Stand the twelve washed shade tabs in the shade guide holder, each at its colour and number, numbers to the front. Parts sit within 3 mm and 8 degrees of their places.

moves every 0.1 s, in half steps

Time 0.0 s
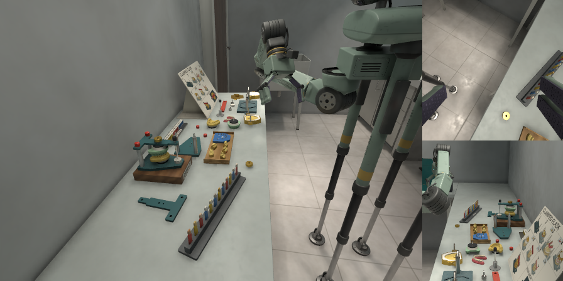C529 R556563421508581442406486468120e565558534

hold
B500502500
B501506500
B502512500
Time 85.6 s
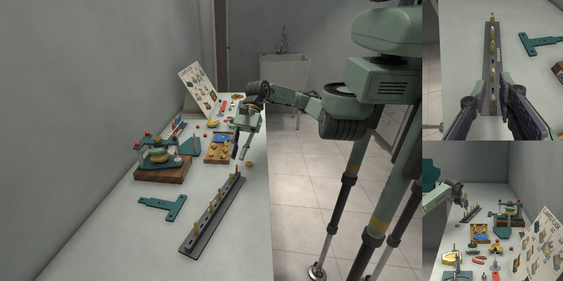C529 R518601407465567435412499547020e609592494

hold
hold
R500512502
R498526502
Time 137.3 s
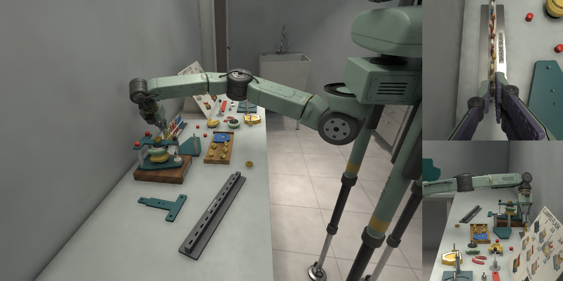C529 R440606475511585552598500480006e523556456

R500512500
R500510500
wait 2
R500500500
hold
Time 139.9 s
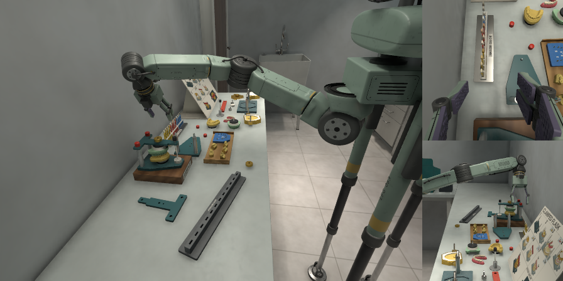C529 R445583459510585552598500480070e525544451

hold
hold
hold
hold
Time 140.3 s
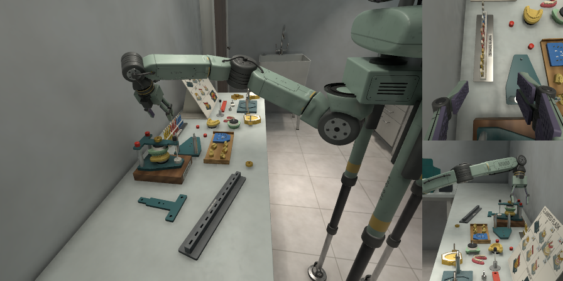C529 R445583459510585552598500480070e525544451

hold
hold
hold
hold
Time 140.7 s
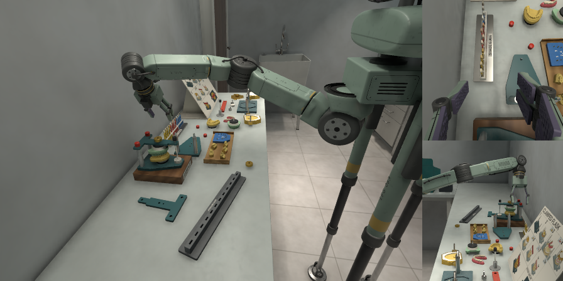C529 R445583459510585552598500480070e525544451

done
